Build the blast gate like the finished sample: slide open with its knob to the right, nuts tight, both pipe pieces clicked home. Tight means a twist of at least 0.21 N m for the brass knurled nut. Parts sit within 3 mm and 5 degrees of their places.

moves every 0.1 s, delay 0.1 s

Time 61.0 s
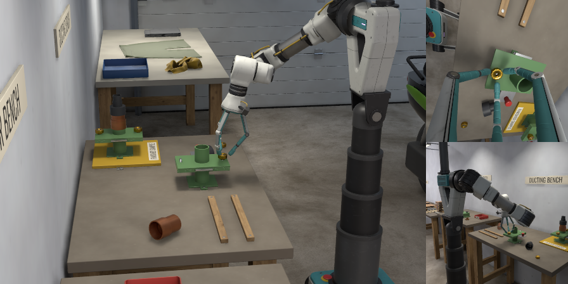C519 R510691780478598496402478498035t500476699i521512700m480512699e548638870

R501498499517421502500e483465510
R501499499516421502500
R501499500516421502500
R501499500517420502500
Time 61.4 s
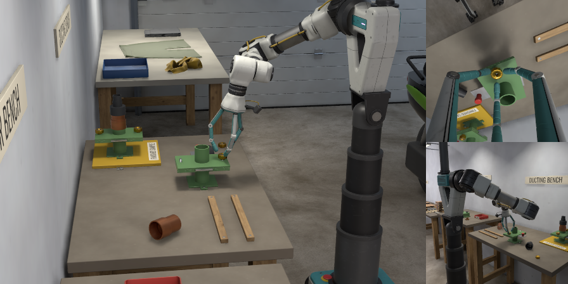C519 R510691780479598496431483429036t500476699i521512700m479512699e542627872

R501498499517420503500
R501499499517420503500
R501499499516421503500
R501499500517421503500
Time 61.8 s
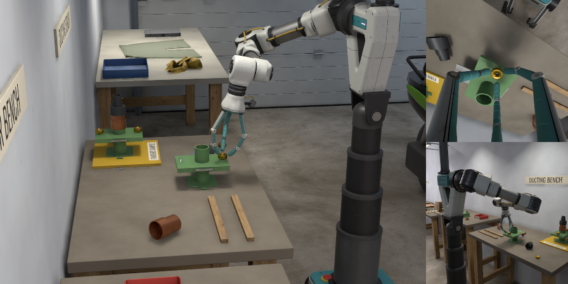C519 R510691780480598496510498401036t500476699i521512700m479512699e538619873

R501499500517421503500
R501499499517420503500
R502499499517420502500
R502498499517421502500
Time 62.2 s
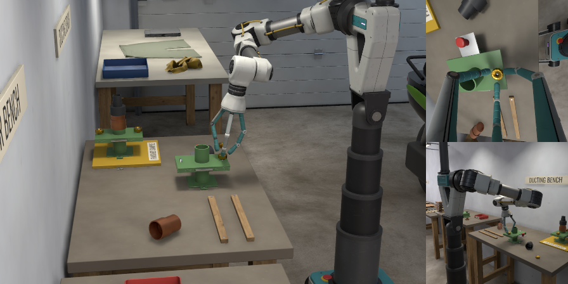C519 R510691780480598497587516453036t500476699i521512700m479512699e535611873

R501498499517421503500
R501499499516421503500
R501501499516420503500
R501504500516422503500
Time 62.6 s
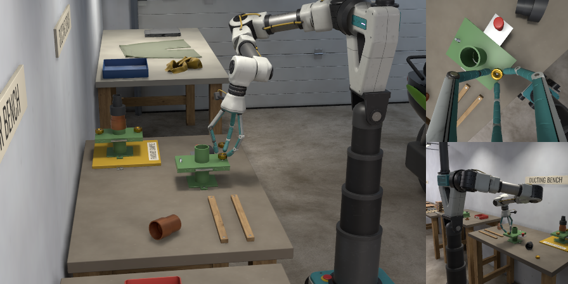C519 R510691780480598498591520538036t500476699i521512700m479512699e532603871

R501506499515429502500e493474494
R501507499513439502500e493474492
R501506499510455502500e494478492
R502505500507469501500e497486497
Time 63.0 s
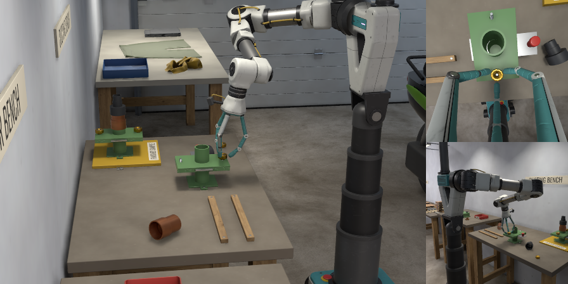C519 R510693780479598497539511591036t500476699i521512700m479512699e529595869

R502503500
R501501500502492500500
R501500499
hold
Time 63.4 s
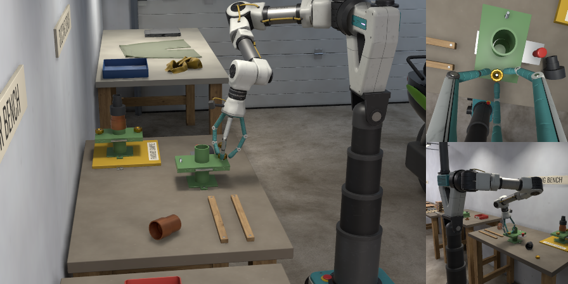C519 R510695781479598498520507598036t500476699i521512700m479512699e528592868

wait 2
R501499499499502500500t500504500i495498500m504498500
R500499499499505500500
R500499499497515500500t500504500i495497500m504498500
R500499499494527499500i497498498m502499499
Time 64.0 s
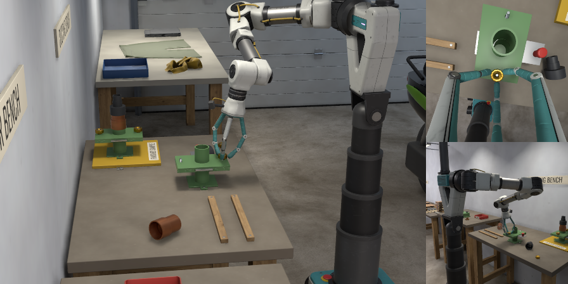C519 R510695780479598498521507598029t500479699i518511700m482510699e528592868

R501499499491544499500t500505498i492495497m507496497
R501499500488560498500i492497497m506497498
R501499500485570498500t500506498i491497498m506496498
R501499500484576498500t500507498i490496497m507496498
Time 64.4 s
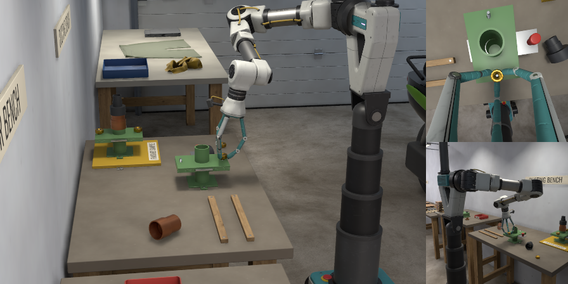C519 R510695780480598498549513586027t500479699i518509699m484509699e529596869

R501499500484578498500t500508498i489496497m508495498
R501499500484579497500i490496497e509525507
R501499500484578497500m509496497
R501499500484578498500i492496498
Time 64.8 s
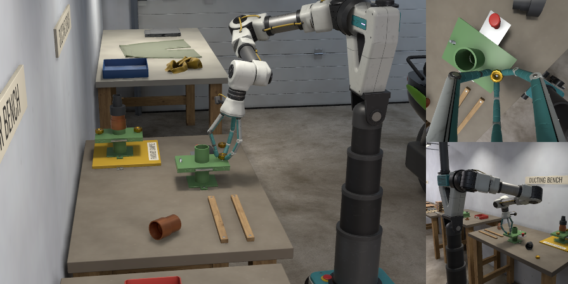C519 R510695780480598498597520510026t500479699i516509698m483508699e532605871

R502499500484579498500
R502499500483579498500t500509497m511496496
R502499500483579498500t500510497i491494498m513495496
R502499500483579498500t500511497i489493497m514494495e514527505
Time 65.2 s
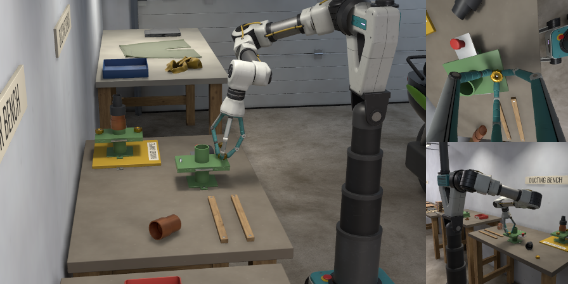C519 R510695780480598497571512431026t500480699i516509698m483508699e535613872

R502500500484578497500t500511497i488492497m515493494
R502500499484578497500t500510497i488491496m516492494
R502500499484578498500
R503500499483579498500
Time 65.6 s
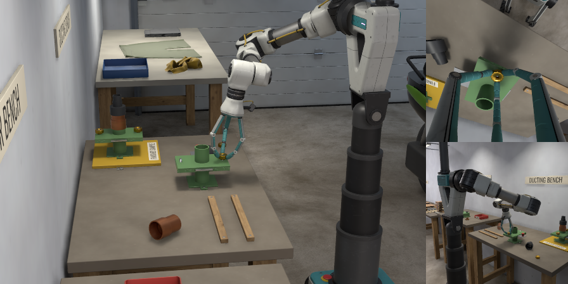C519 R510695781480598497495496400025t500482698i516510699m483510700e539622873

R503500499483579498500e517530499
R503500498483579498500
R502500498484578498500t500507498i485491494m515490493
R502500498484578498500
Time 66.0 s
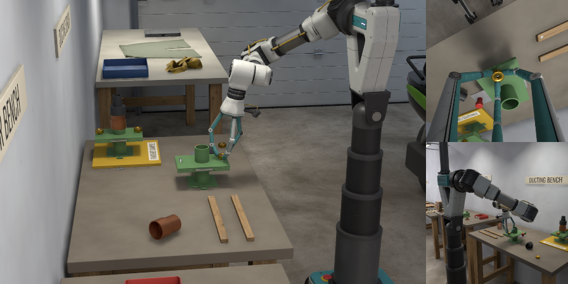C519 R510695781480598496422482440025t500483697i517510699m484511699e544632872

R502500498483579498500
R502500498483579498500e524535489
R501499498483579498500i483493494m512490495
R501499498484577498500
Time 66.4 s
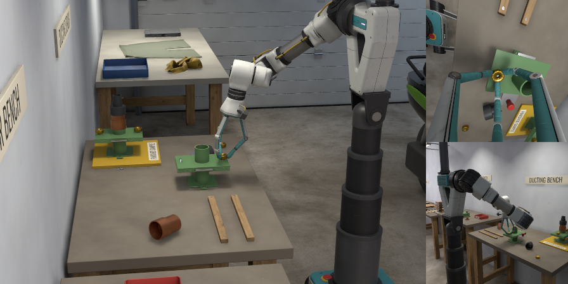C519 R510695781480598497403480511024t500482697i518510700m485510698e551643868

R501499498486570499500
R501500499488560499500i482493494e523527483
R501500499491545500500
R501500499494531500500m511492496
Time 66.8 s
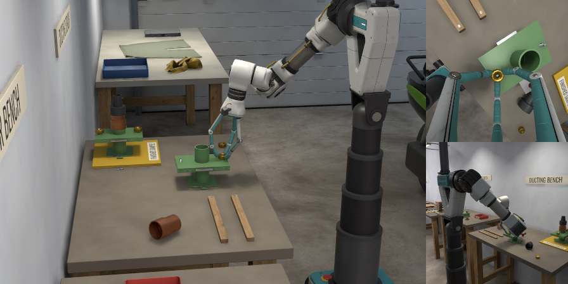C519 R510695780480598497448492585024t500482698i518510700m486509697e559653862

R501500499496518500500
hold
hold
Ri481494493m510493498
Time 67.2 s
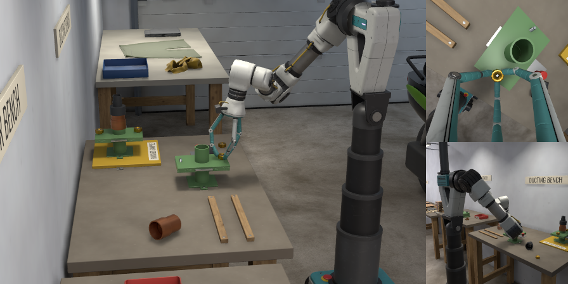C519 R510695780480598497473497596024t500481698i518509700m486509697e562657859

hold
hold
R501498499501498501500t500504499i490497497m505496499
R502497499501495501500t500499500i501500500m501500500
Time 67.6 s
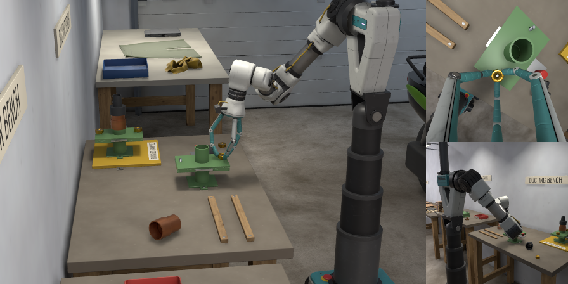C519 R510695780479598497474498597025t500481698i518510700m485509697e562657859

R502495499503488501500m500501500
R501492499505477501500t500498500i501500500m499501500
R501490499508459502500i501500500e480476517
R501490499512442502500m500501499e474467522
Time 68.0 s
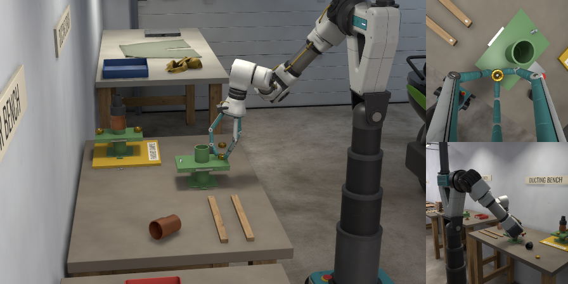C519 R510694780479598497464495593028t500480698i520511700m483509698e560656860

R501492500514430503500t500501500e472462525
R501495500516424502500t500501500e473461523
R501497500516422502500t500499500i501501499m498501501e476462521
R501498500517421502500t500497501m497501502
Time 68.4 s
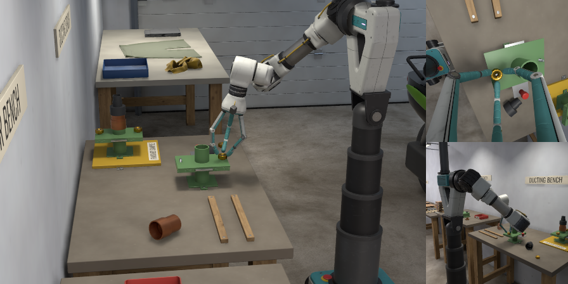C519 R510692780478598497414483549029t500480698i520511700m483510697e552645866

R501499499516421502500t500497501m497501502
R502499500517420502500t500498501i500501500m498501501
R501499499516420503500m499501501
R501499500516420503500e483465510
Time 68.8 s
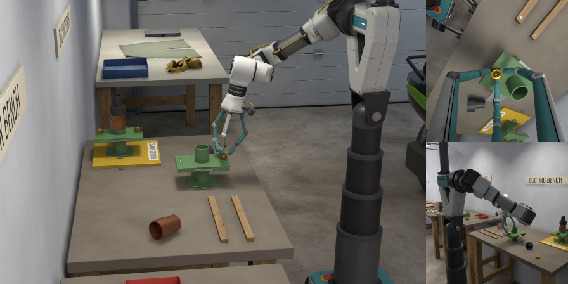C519 R510692780479598496409479464034t500477699i521512699m480512699e546634870

R501499499516421503500m499500500
R501498500517421503500
R502499499517421502500
R501499499517421502500
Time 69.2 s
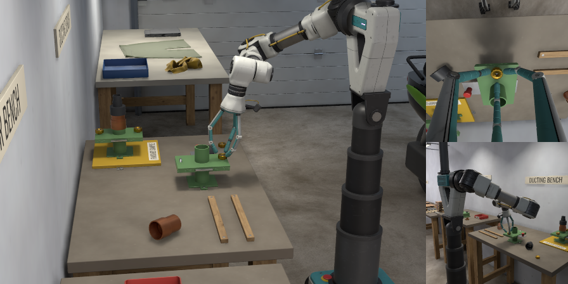C519 R510692780479598496469490405035t500476699i521512699m479512699e540624873

R501499499517421502500
R501499500517421503500e488469501
R501498500517421503500
R501498500516420503500
